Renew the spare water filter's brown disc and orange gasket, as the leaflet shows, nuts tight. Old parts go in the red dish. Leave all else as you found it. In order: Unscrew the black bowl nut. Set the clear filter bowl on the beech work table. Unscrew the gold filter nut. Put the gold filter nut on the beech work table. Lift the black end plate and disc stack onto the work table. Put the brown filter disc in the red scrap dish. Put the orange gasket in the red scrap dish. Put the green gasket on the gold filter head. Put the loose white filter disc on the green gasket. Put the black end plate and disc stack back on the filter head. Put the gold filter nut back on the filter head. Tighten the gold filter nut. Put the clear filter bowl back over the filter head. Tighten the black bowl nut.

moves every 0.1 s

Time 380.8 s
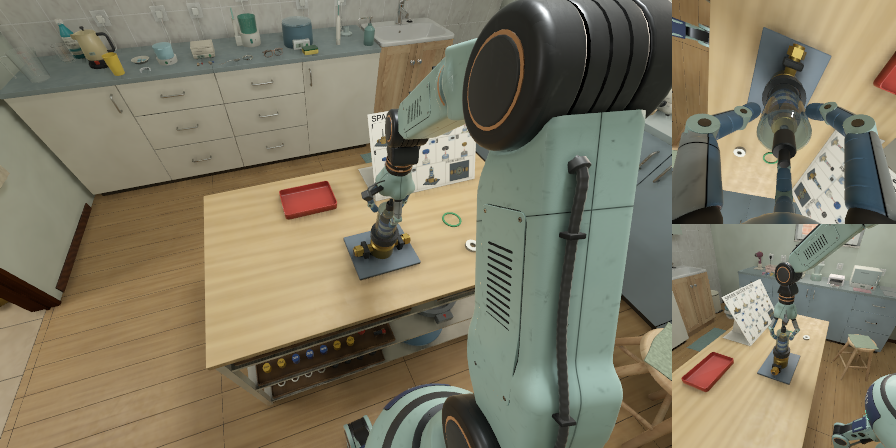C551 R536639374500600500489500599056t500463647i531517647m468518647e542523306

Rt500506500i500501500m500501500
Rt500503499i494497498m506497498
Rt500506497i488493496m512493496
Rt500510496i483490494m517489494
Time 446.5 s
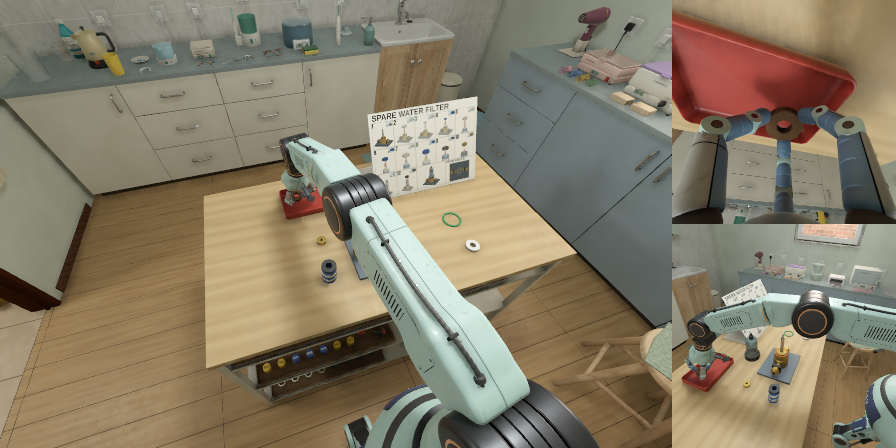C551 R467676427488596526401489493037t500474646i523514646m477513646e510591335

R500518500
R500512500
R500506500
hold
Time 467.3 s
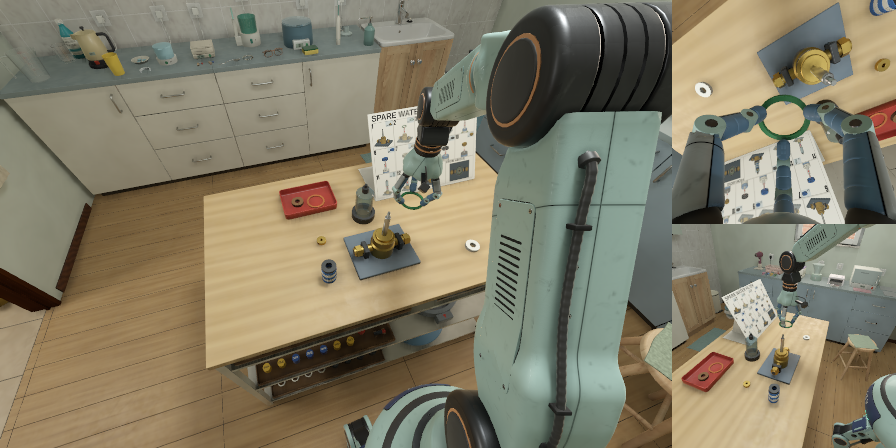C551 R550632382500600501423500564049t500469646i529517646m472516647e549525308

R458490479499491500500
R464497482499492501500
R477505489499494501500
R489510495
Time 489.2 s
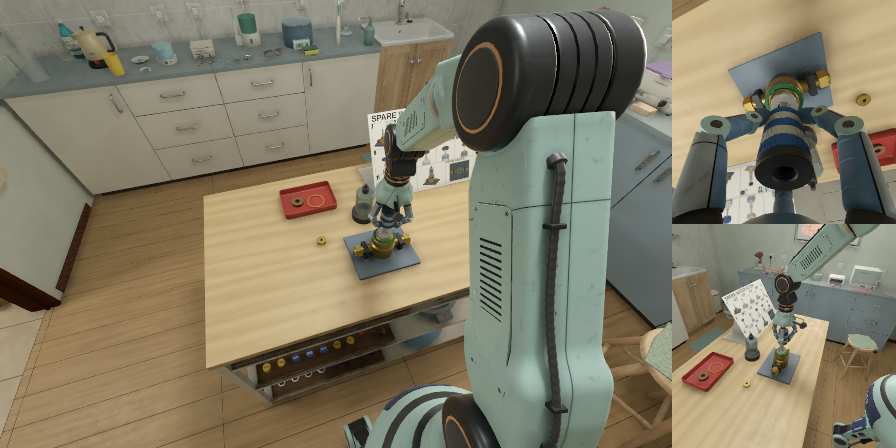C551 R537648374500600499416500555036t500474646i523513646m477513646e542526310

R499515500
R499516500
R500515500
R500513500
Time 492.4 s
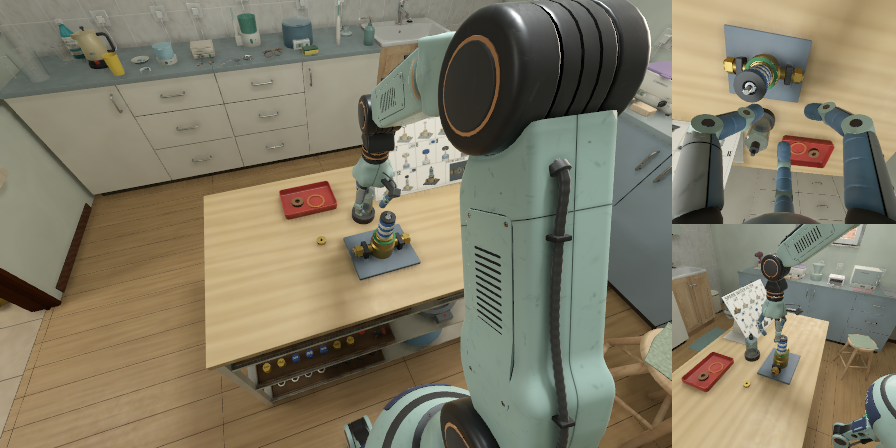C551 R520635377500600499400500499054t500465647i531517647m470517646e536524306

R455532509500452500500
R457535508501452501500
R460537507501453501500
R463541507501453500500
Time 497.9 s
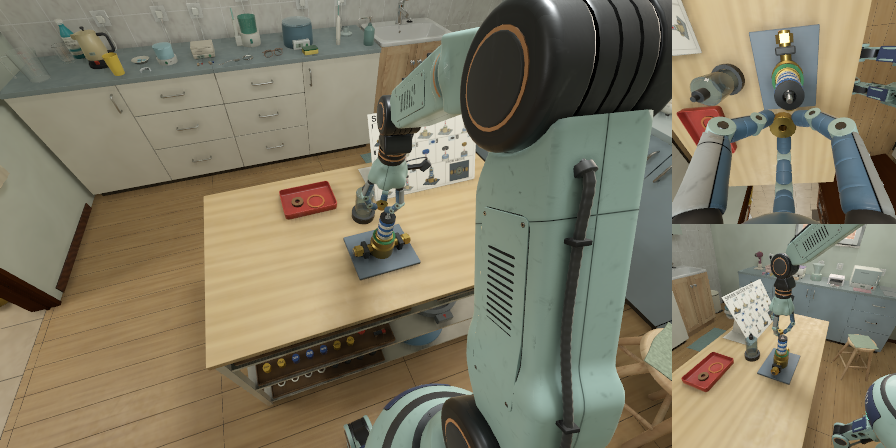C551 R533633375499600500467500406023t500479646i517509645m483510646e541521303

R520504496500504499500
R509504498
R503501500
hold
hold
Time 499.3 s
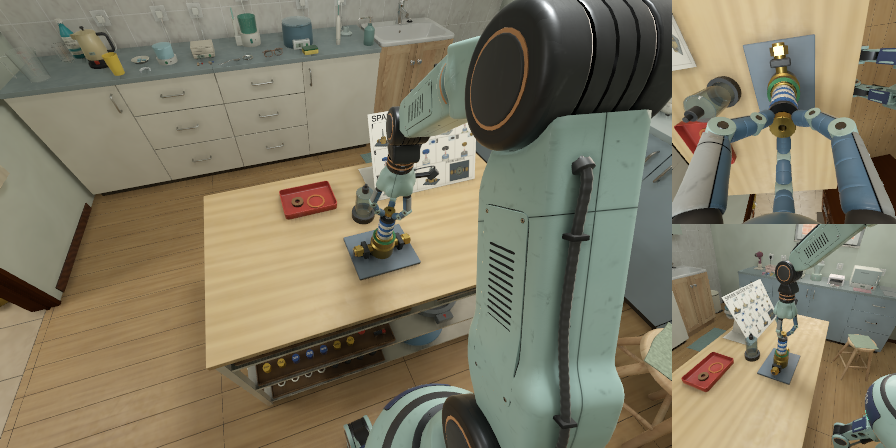C551 R537638374500600500465500406023t500479646i517509645m483509646e543523305

hold
hold
R500500501500525501500
R500500501500550501500
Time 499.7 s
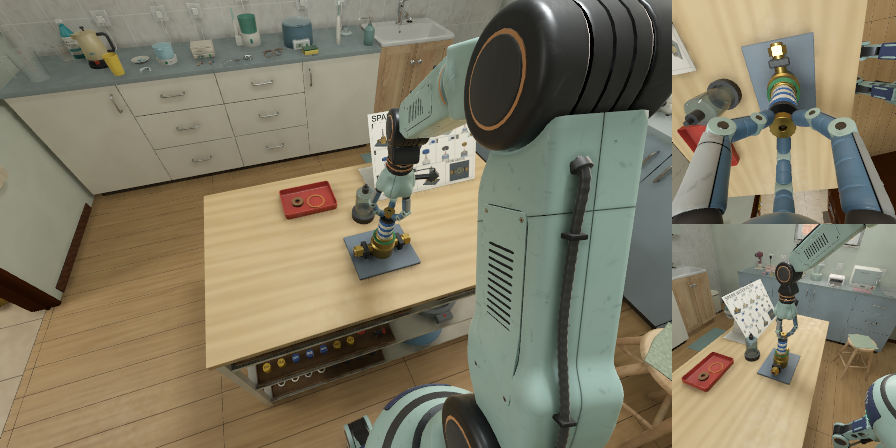C551 R537639374500600500452500412023t500480646i517509645m483510646e543523305

R501500501500559500500
R501500501500559500500
R501500501500560500500
R501500501500560501500
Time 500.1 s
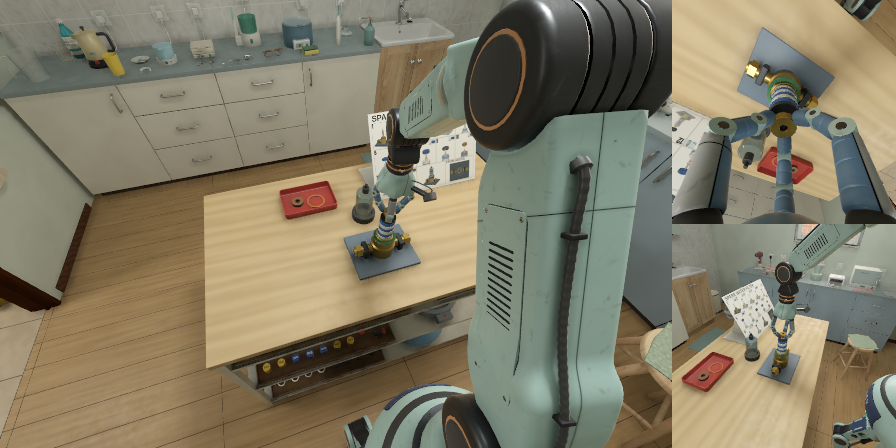C551 R537639374500600500402500481023t500480646i517509646m483510646e543523305

R501500500500561501500
R501500500500559500500
R501500500500559500500
R501500500500559501500
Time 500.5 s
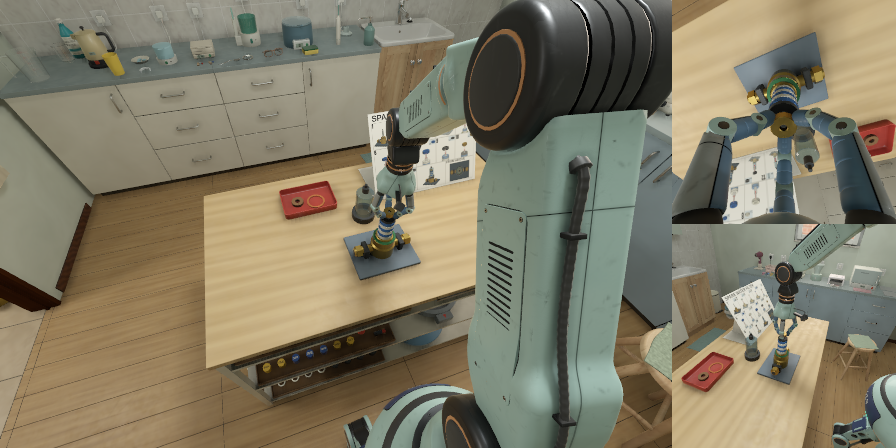C551 R537639374500600500424500565023t500480646i517509646m483511646e543523305

R501500500500560501500
R501500500500560500500
R500500500500560500500
R500500499500559501500
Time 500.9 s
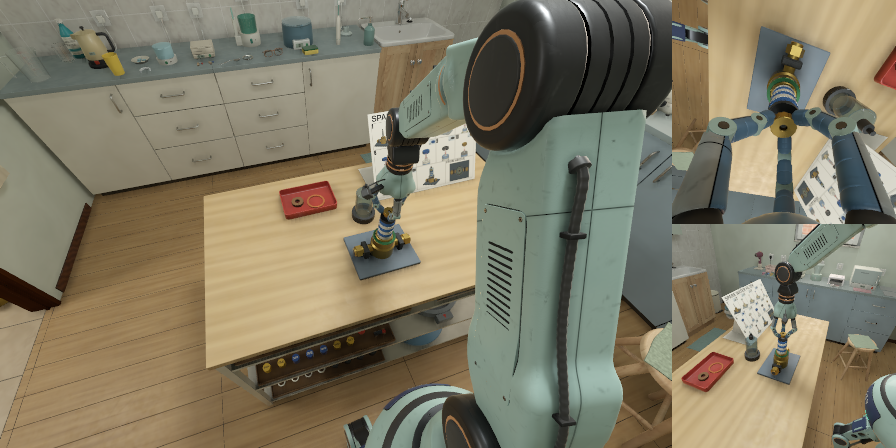C551 R537639374500600500504500600023t500480646i517509646m483510646e543523306

R500500499500559501500
R500500500500559500500t500510495m509490494
R500500500500559500500
R500500500500559500500
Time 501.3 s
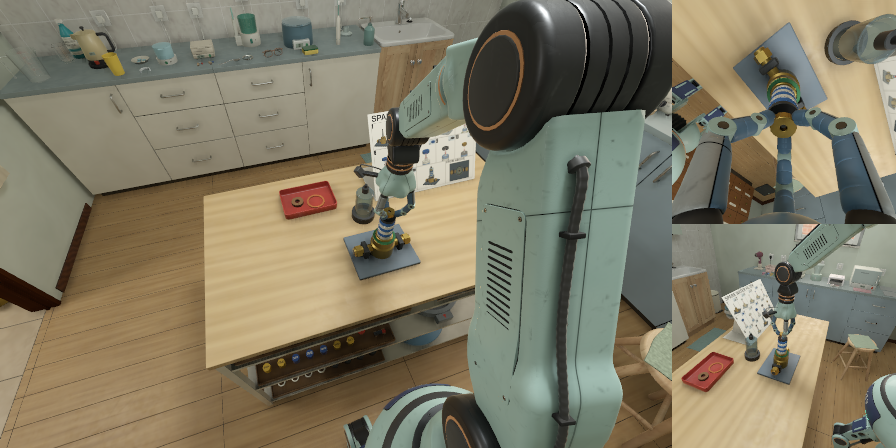C551 R537639374500600500580500560023t500480646i517509646m483510646e543523306

R500500500500559501500
R500500500501560500500
R500500500501560500500
R499500500500559500500
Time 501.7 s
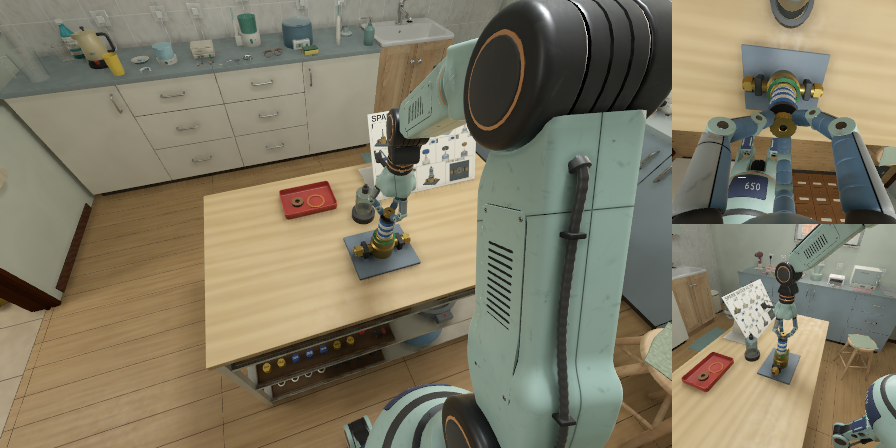C551 R537639374500600500597500476023t500480646i517509645m483510645e543523306

R499500500500560500500
R500500500500555500500
R500500500500534500500
hold
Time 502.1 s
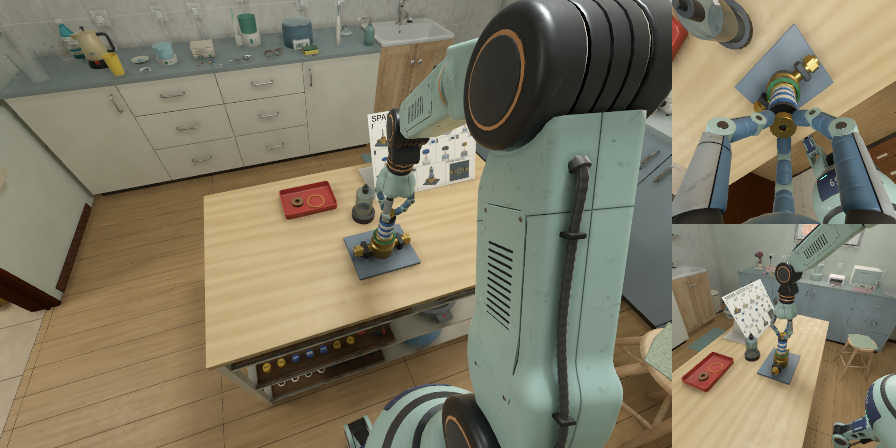C551 R537639374500600500555500417023t500480645i517509645m483510645e543523306

hold
R500500501500500500500
Rt500508497i493495497m506493497
R500500501500499500500t500503499i497498499m502497499
R500500501500498500500t500499500i501500500m499500500
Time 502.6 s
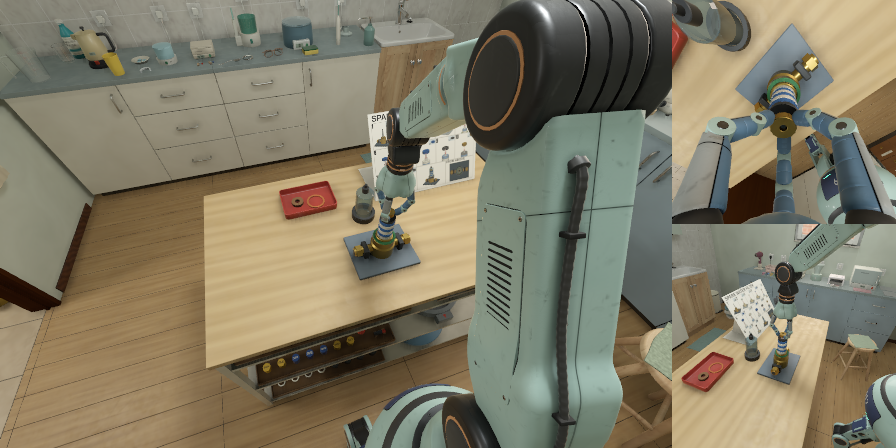C551 R537639374500600500555500416025t500479646i517510646m482510646e543523306

R500501500500496500500t500497500i503501500m498501500
R500501500500490500500t500496500i504501500m497502500
R500500500500471500500
R500500500500453500500i503501500m498501500
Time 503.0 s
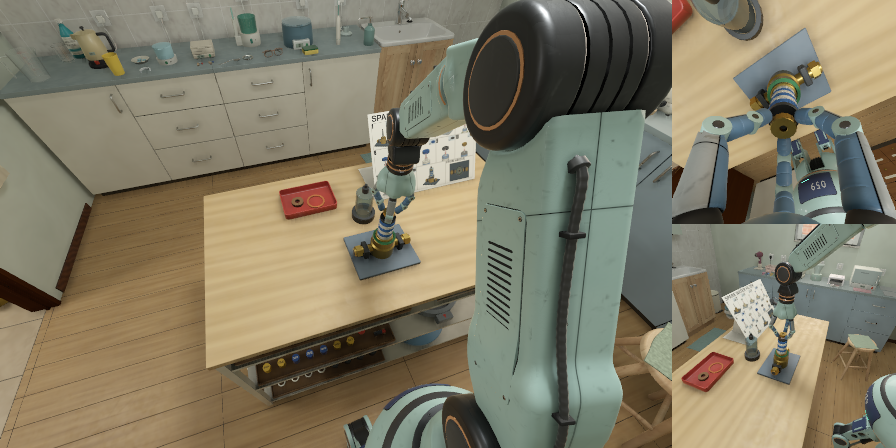C551 R537639374500600500578500438032t500476646i521511646m479512646e543523306

R500500500500444500500t500498500i502502500m498501500
R500500500500443500500i502502500m498501500
R500500500500442500500t500498501
R500500500500441500500i501501501m498501501
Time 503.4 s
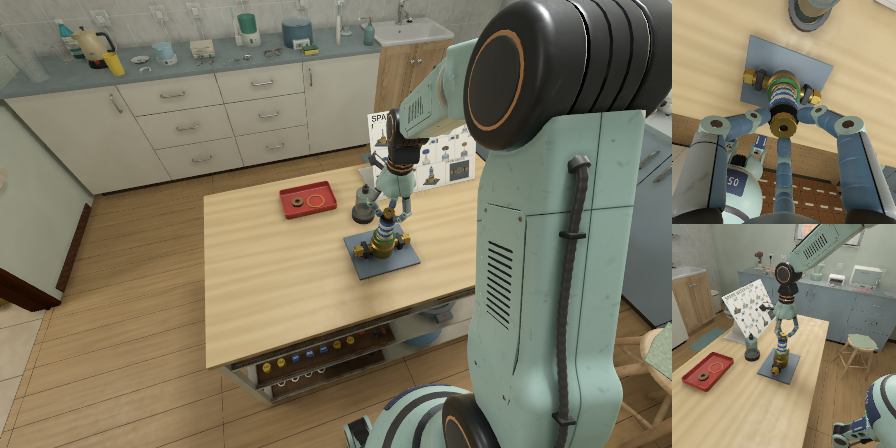C551 R537639374500600500598500520036t500473646i523513646m478513646e543523306

R500500500500442500500
R500500500500442500500
R500500500500442500500
R500500500500441500500
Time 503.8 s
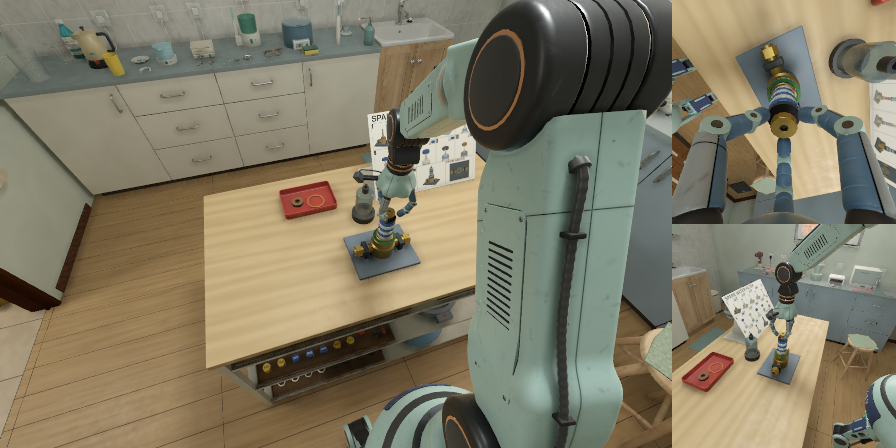C551 R537639374500600500548500588038t500473647i523513647m476514647e543523306

R500500500500442500500
R500500500500442499500
R500500500500442499500
R500500500500442500500
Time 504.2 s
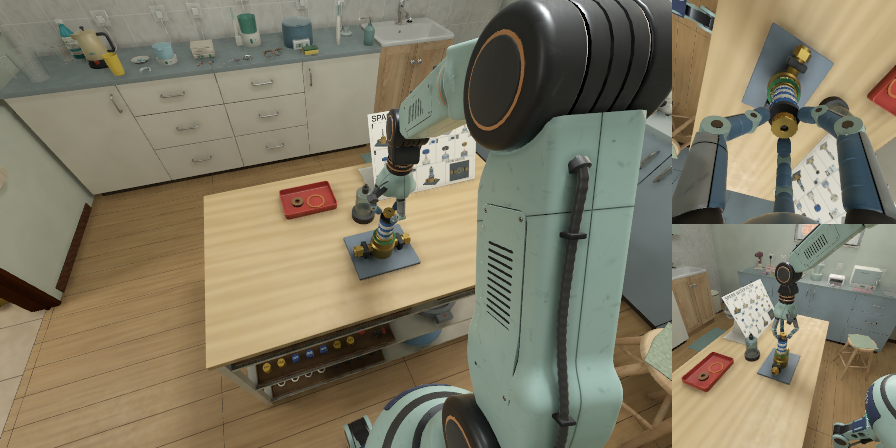C551 R537639374500600500463500593038t500473647i523513647m476514647e543523306

R500500500500442500500
R500500500500441500500
R500500500500441499500
R500500500500442499500
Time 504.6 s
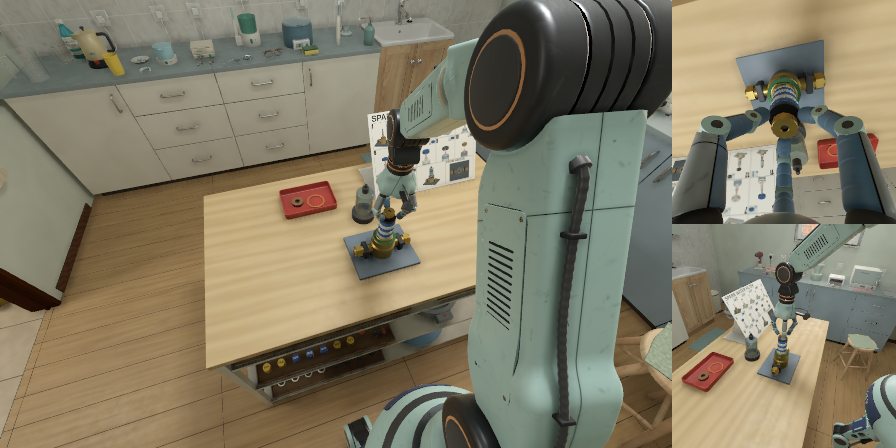C551 R537639374500600500405500531038t500473647i523513647m476514647e543523306

R499500500500442500500
R500500500500441500500
R500500500500442499500
R500500500500441499500
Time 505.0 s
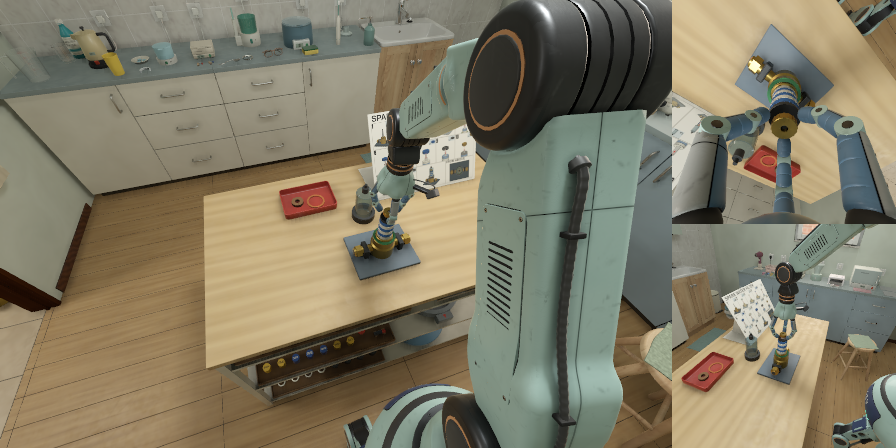C551 R537639374500600500416500446038t500473647i523513647m476514647e543523306

R500500500500441500500
R500500500500446500500
R500500500500466500500
hold
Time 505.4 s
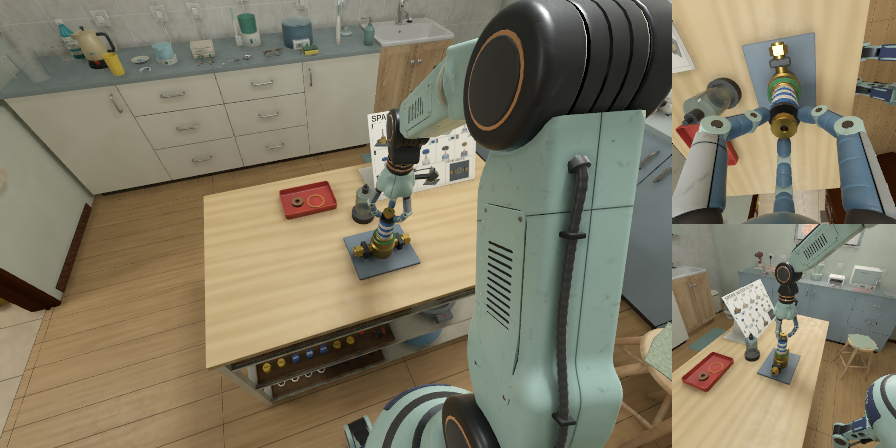C551 R537639374500600500464500407038t500473647i523513647m476514647e543523306

R500500500500498500500
hold
hold
Rt500506500i494497500m506497500
Rt500502499i497499499m503498499
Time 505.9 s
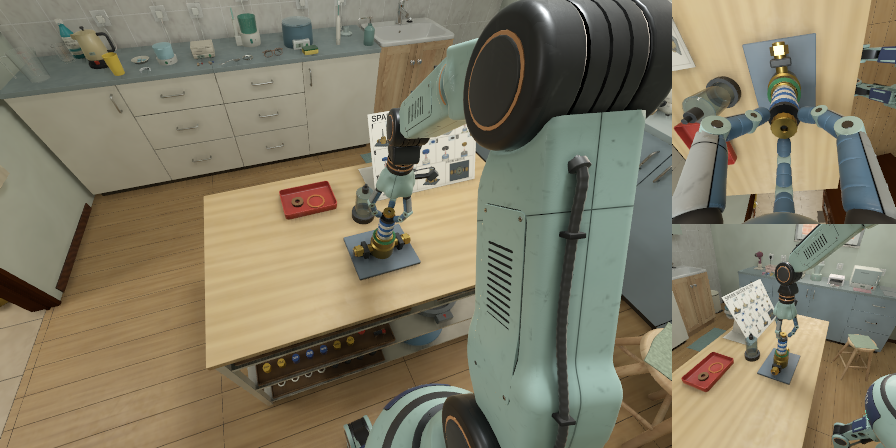C551 R537639374500600500464500407036t500474647i523513647m477513647e543523306

Rt500506498i492496497m508495497
Rt500505500i495497500m505497500
Rt500503501i497498501m503498501
Rt500498501i501500501m500500501
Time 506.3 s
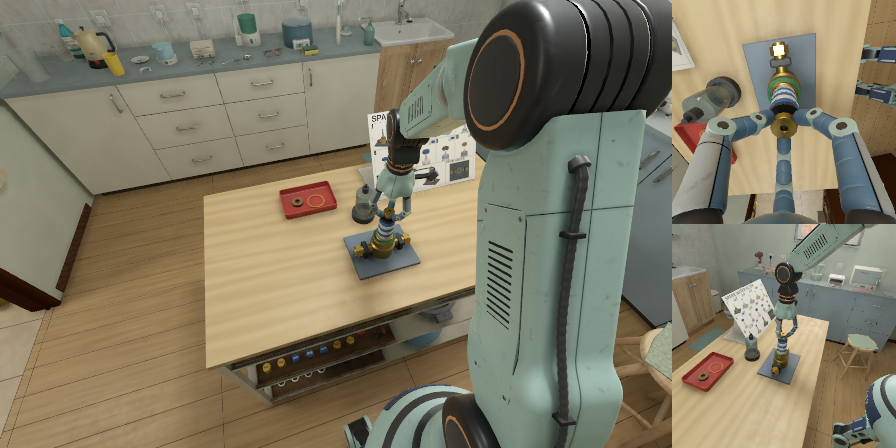C551 R537639374500600500464500407026t500479647i518511647m481511647e543523306

Rt500502498i495497497m505497497
Rt500507496i490494494m511494494
R500500500500504500500t500510496i487493493m513493493
R500500500500525500500i488493494
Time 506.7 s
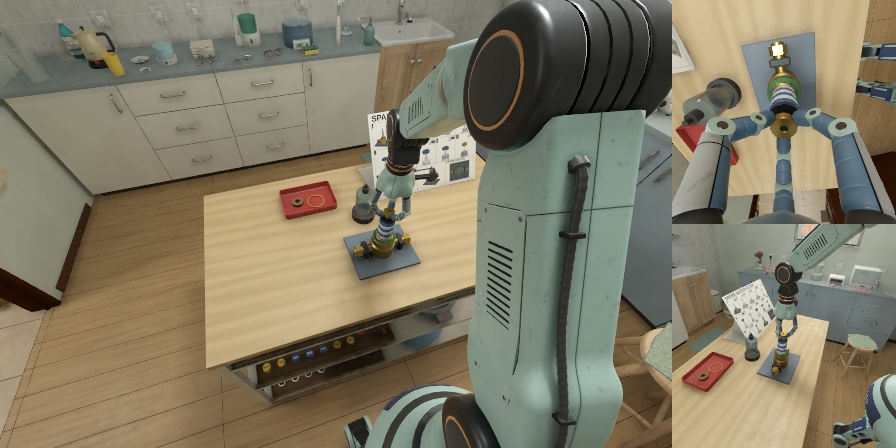C551 R537639374500600500458500409024t500480645i517510646m482510646e543523306

R500500500500547500500t500508497
R501499500500557500500
R501499500500559500500i488494494
R500500500500559500500
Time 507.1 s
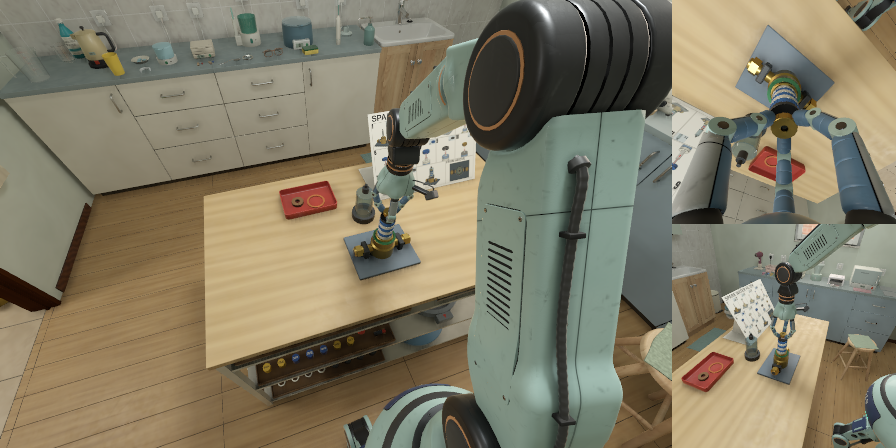C551 R537639374500600500404500471024t500480646i517510646m483510646e543523306

R500500500500559500500
R500499500500560501500
R500499500500560501500
R500500500500559500500
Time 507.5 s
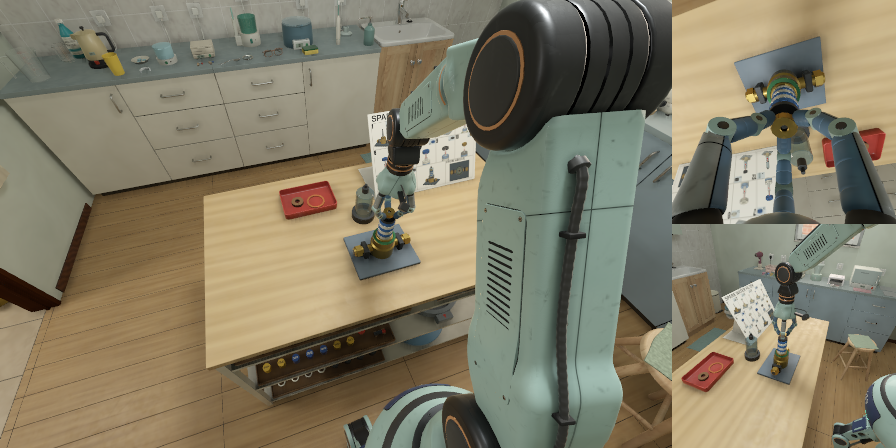C551 R537639374500600500418500557024t500480646i517510646m483510646e543523306

R500500500500559500500
R500499500500559500500
R500499500500559500500
R500500500500560501500
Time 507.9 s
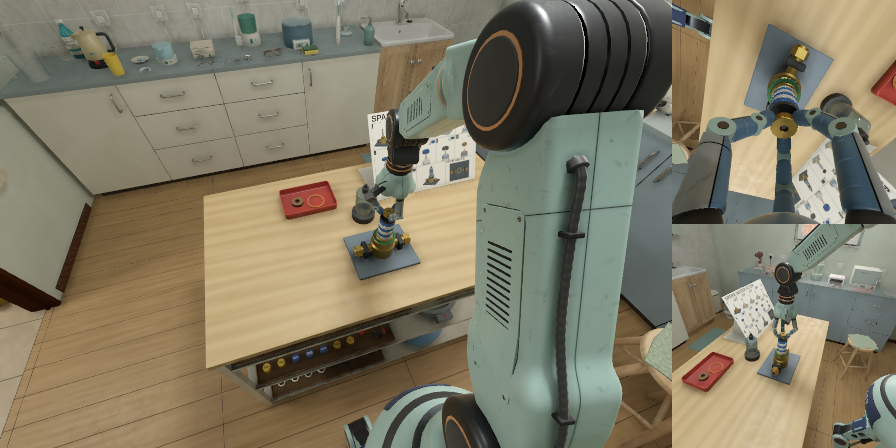C551 R537639374500600500491500600024t500480646i517509646m483510646e543523306

R500500500501560501500
R500500500500560500500
R500500500500559500500
R500500500500559500500
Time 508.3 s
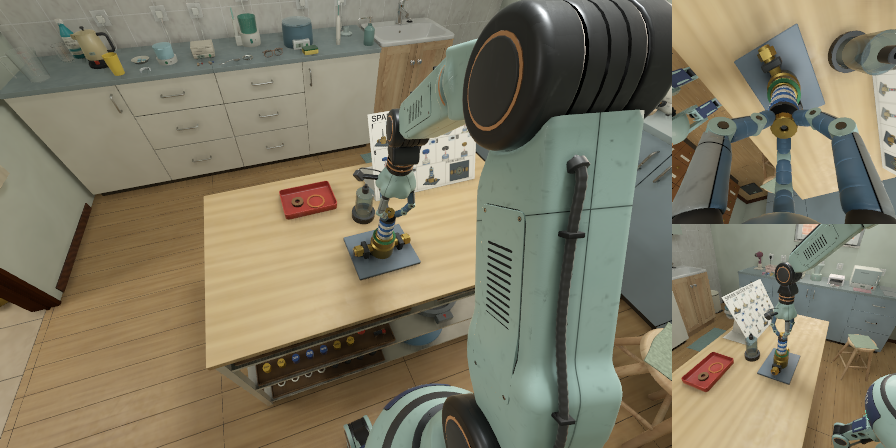C551 R537639374500600500572500569024t500480646i517509646m483510646e543523306

R500499500500560500500
R500500500500560500500i487495494
R500500500501559500500
R500499500501559500500
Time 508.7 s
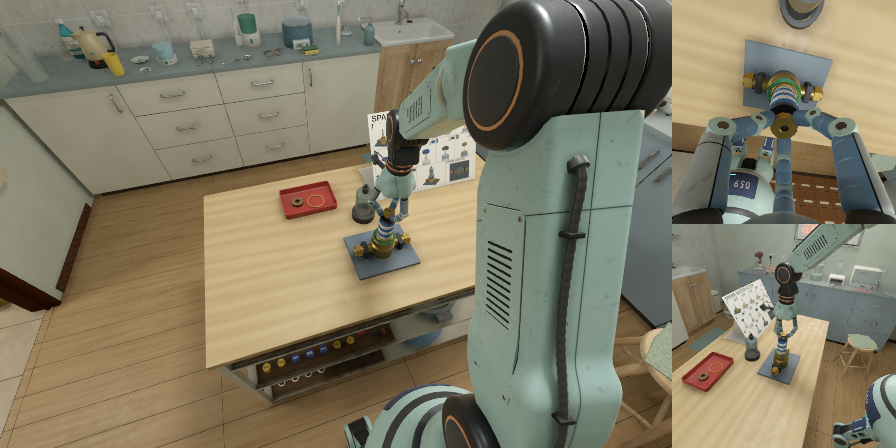C551 R537639374500600500599500487024t500480646i517510646m483510646e543523306

R500500500500559500500
R500500501500560501500
R500499500500556500500
R501499500500535500500
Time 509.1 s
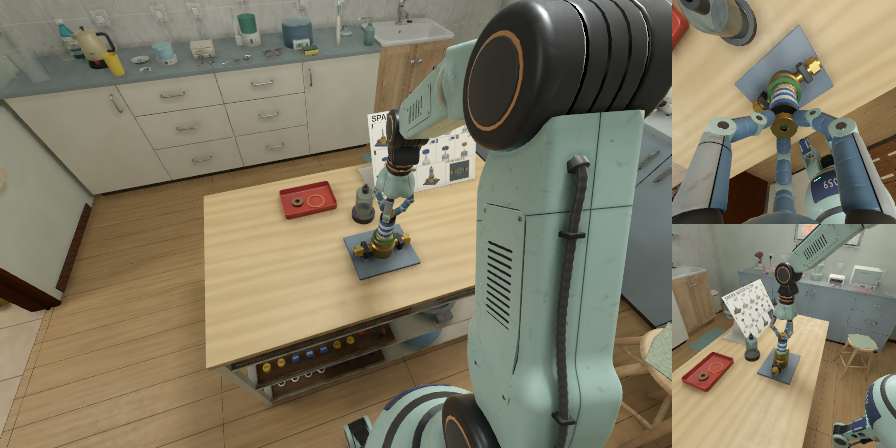C551 R537639374500600500558500418024t500480646i517510646m483510646e543523306

hold
R500500500500502500500
hold
hold
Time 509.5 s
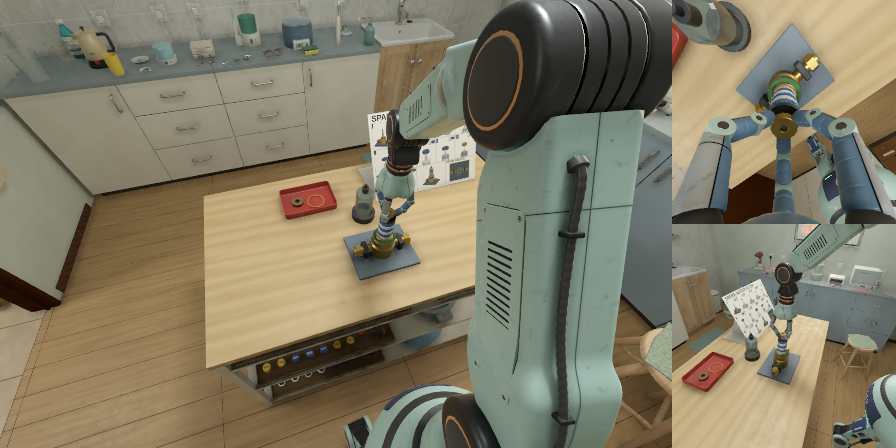C551 R537640374500600500554500416024t500480646i517510646m483510646e543523306

R501499500500498500500t500506497i491496495m509496496
R501499500500497500500t500502499i497499499m503499499
R500500500500496500500t500499500i501501500m499501500
R500500500500491500500t500497500i503501500m498502500
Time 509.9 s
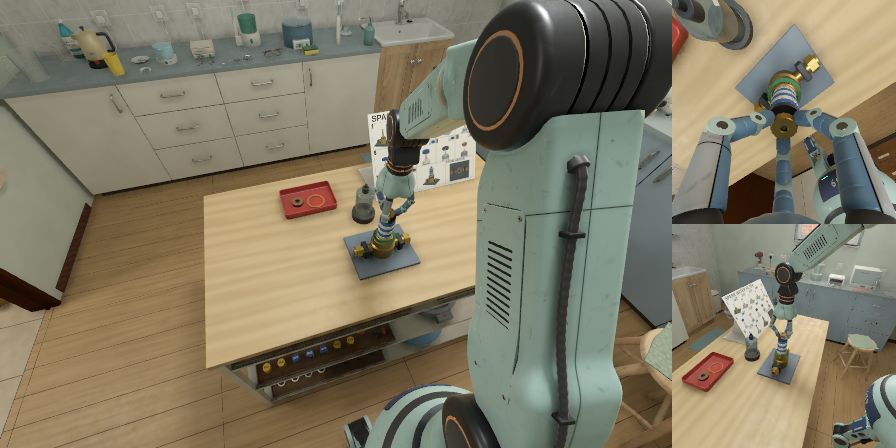C551 R537639374500600500558500419027t500479646i518511646m481510646e543523306

R500500500500472500500t500496500i504502500m497502500
R500500500500452500500
R500500500500443500500t500498500i503502500m498501500
R500500500500441500500t500498500i502501500m498501500
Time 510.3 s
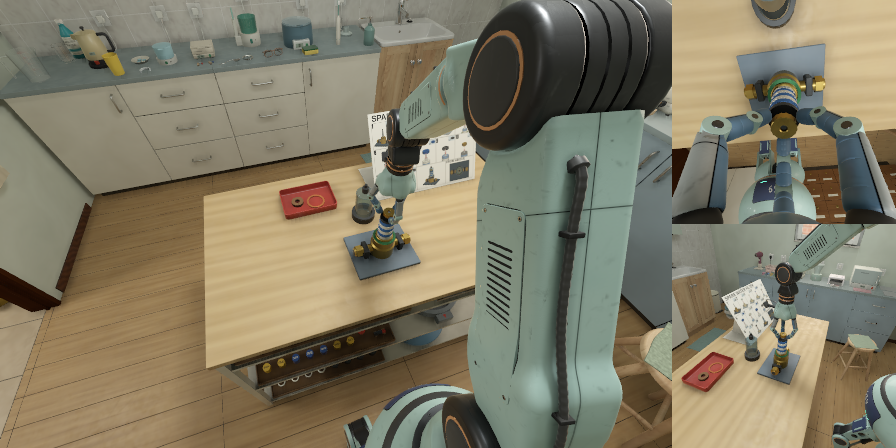C551 R537639374499600500597500476034t500475646i521513646m478512646e543523306

R500500500500442500500i502501500m498502500
R500500500500442500500t500498501i502501501
R500500500500442500500
R500500500500442500500
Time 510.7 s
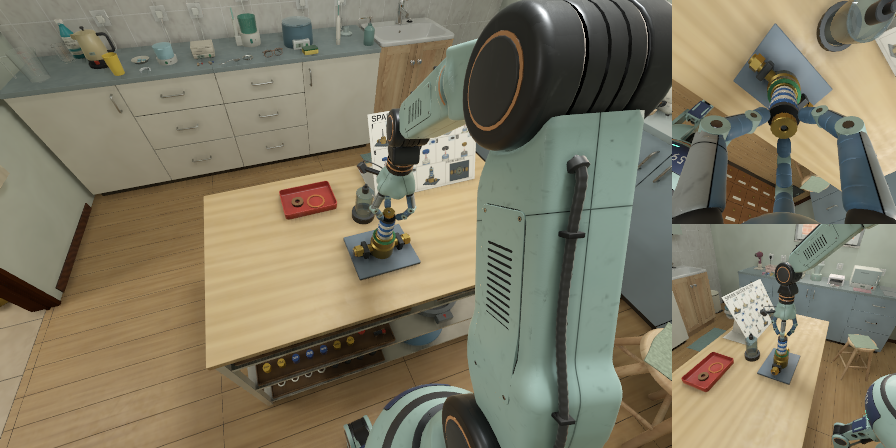C551 R537639374499600500580501560038t500473647i524514647m477514646e543523306

R500500500500442500500
R500500500500443500500
R500500500500442499500
R500500500500441499500
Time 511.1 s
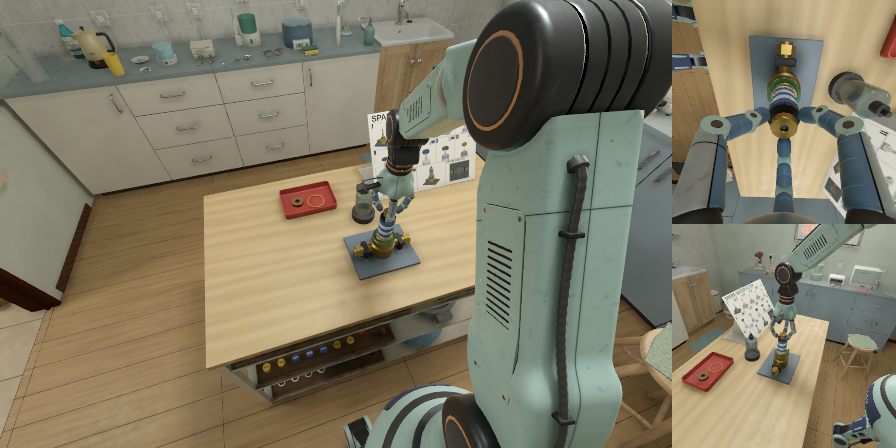C551 R537639374500600500506500600038t500473647i524514647m477514646e543523306

R500500500500441500500
R500500500500441500500
R500500500500442500500
R500500500500441500500
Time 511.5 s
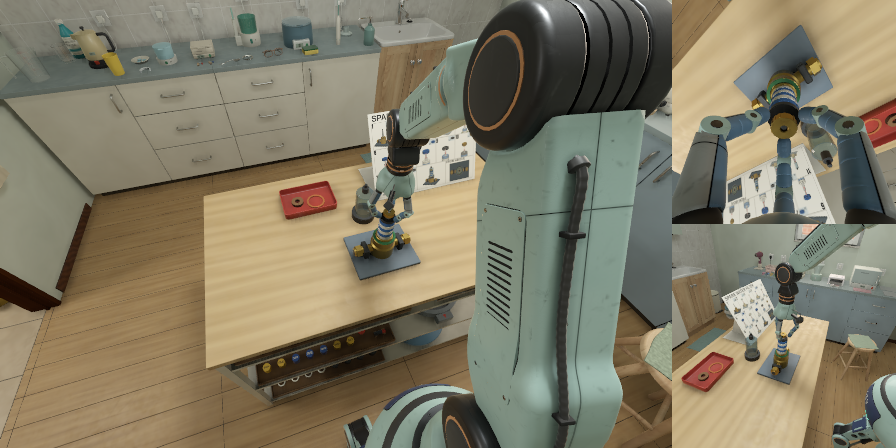C551 R537639374500600500427500568038t500473647i524514647m477514646e543523306

R500500500500442500500
R500500500500442499500
R500500500500442499500
R500500500500442500500
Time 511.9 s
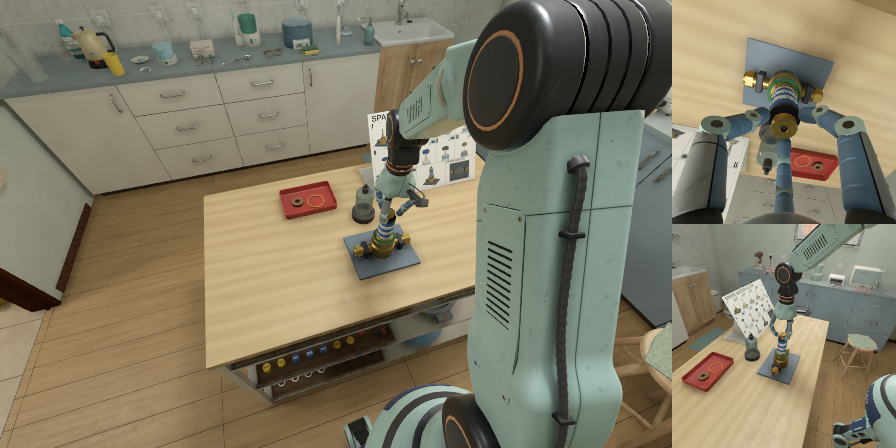C551 R537639374500600500401500487038t500473647i524514647m477514646e543523306

R500500500500441500500
R500500500500442500500
R500500500500442500500
R500500500500445499500
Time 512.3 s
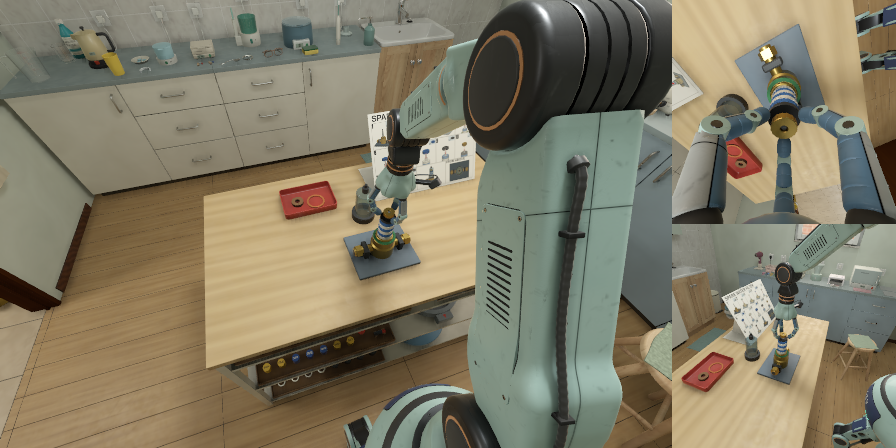C551 R537639374499600500446499416038t500473647i524514647m477514646e543523306

R500500500500466499500
R500500500500488500500
hold
hold
R500500500500500500500t500506500i494497500m504497500
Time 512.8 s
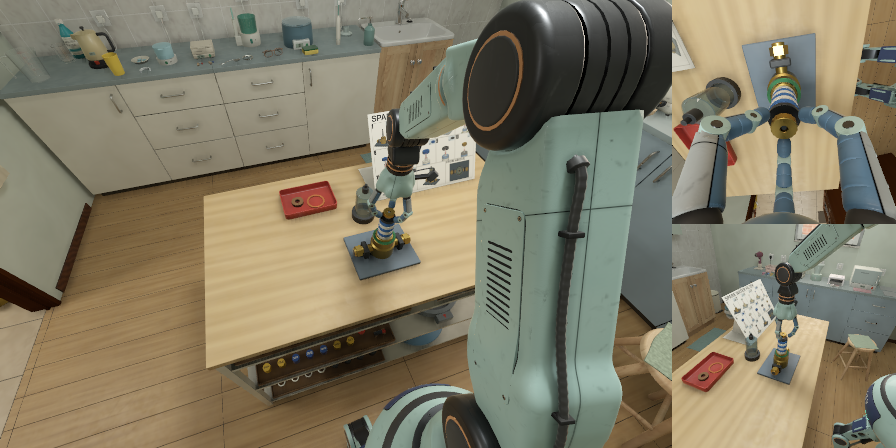C551 R537639374500600500464500407038t500473647i524514647m477514646e543523306

Rt500503500i498499499m501499500
Rt500505498i493496497m506496498
Rt500505500i495497500m504498500
Ri497498501
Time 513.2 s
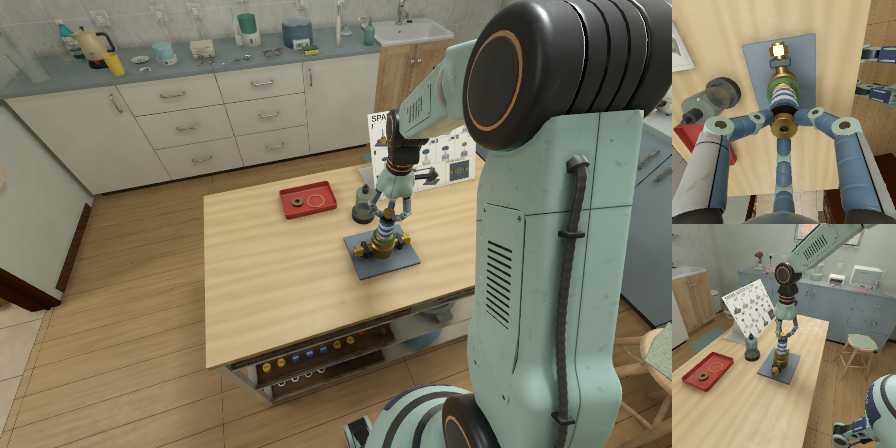C551 R537639374500600500464500407027t500478646i518511645m481511645e543523306

Rt500498501i503501501m499501501
Rt500502498i497498497m503498498
Rt500506496i491495494m509495495
R500500500500504500500t500509497i490494496m510494496
R500499500500525500500m509495497
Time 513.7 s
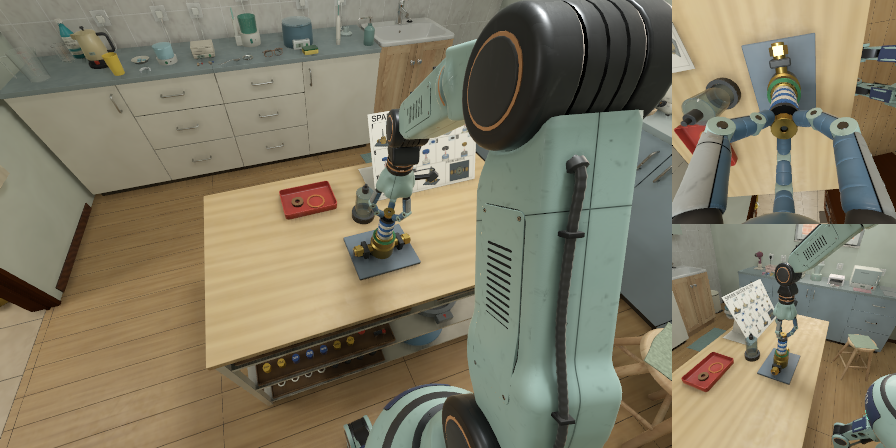C551 R537640374500600500462500408024t500480646i517510645m482510645e543523306

R500499500500547500500
R500500500500556500500i490496496m509494496
R500500500500558500500t500509496i489495495m510493495
R500500500500559500500t500509496i487495494m511491494
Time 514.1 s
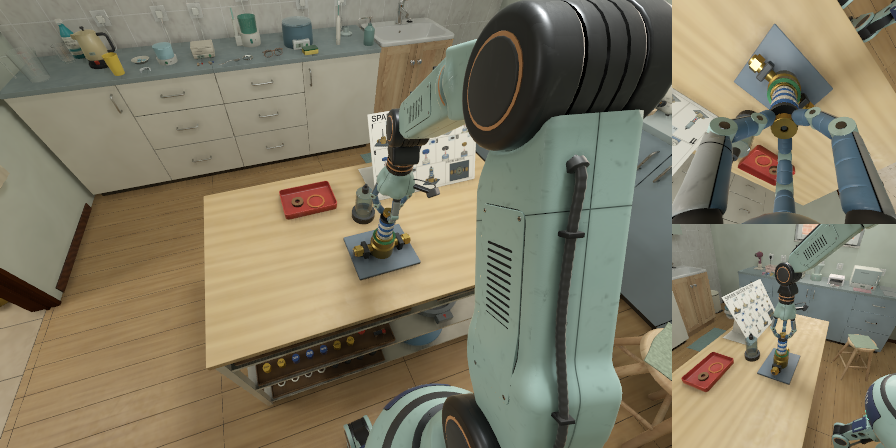C551 R537639374500600500408500461024t500480646i518509646m483511646e543523306

R500500500500559500500t500510496i486495494
R500500500501559500500m511490494
R500500500501560500500i486496494
R500499501500560501500
